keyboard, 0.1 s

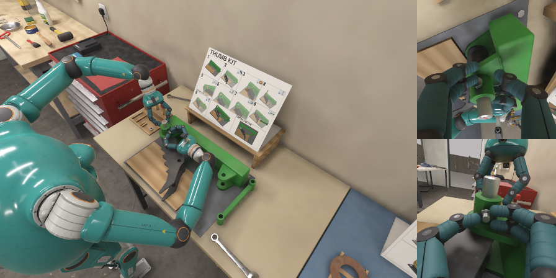R -174 778 717, -73 1 68, 66 -21 72, 12, tips 0 -17 130, 12 13 131, -12 12 131. L -209 771 781, 31 91 -29, 89 -17 43, 23, tips 0 20 146, 12 -20 146, -12 -20 147. Base. Camera 900, 0 75 66, 100 0 0

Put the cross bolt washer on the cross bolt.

R> x12 L> x1
